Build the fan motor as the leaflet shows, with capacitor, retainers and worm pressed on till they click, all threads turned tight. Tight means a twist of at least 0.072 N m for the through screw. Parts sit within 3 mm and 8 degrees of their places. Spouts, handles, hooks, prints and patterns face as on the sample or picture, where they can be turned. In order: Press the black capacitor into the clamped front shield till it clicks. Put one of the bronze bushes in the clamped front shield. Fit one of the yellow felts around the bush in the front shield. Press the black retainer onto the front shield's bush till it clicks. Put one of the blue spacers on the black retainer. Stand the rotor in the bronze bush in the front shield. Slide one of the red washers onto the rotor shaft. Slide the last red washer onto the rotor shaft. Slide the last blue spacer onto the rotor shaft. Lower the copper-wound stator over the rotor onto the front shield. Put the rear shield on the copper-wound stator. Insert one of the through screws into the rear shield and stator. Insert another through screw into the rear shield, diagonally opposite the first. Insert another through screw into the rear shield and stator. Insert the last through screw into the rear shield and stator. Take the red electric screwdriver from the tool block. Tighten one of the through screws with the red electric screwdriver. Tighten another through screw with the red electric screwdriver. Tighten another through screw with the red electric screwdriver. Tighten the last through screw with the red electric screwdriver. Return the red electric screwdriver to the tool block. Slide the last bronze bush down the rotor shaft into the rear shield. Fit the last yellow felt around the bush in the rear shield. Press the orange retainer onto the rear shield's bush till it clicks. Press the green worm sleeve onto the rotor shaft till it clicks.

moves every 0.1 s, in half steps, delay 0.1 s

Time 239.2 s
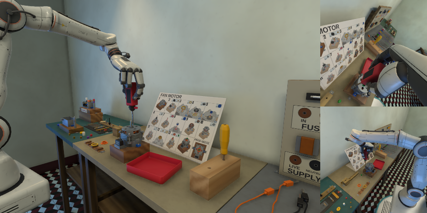C509 R463520466501600495579496439035t521537676i533593678m509595678r485561579l468560572e377450400

R498494499501486498500
R499494497501486498500t505540486i498480494m499481492
R501492498500484500500
R501492498500486500500
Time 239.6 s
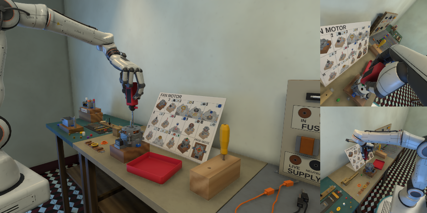C509 R463520466501600495586496449035t524537677i533594678m508594678r485561579l468560572e375449396

hold
R498496496501498498500t502540486m499482493
hold
hold
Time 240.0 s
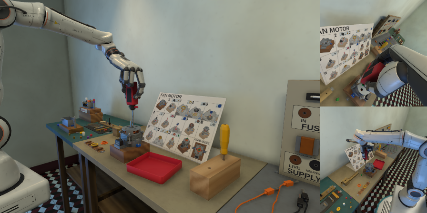C509 R463520466502600495589496454035t524537676i534594678m508594678r485561579l468560572e374449394

hold
Rt501540486
R501498498
hold
R501498498
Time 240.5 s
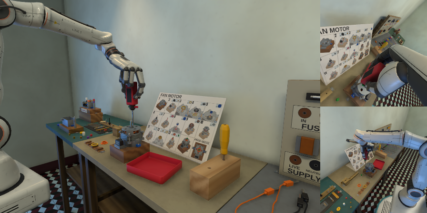C509 R463520466502600495589496454035t522537676i534594678m508594678r485561579l468560572e374449394

R499498497
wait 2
R499480497
R494464494500502500500t501539486i498481494m500481492
R475460483500510500500
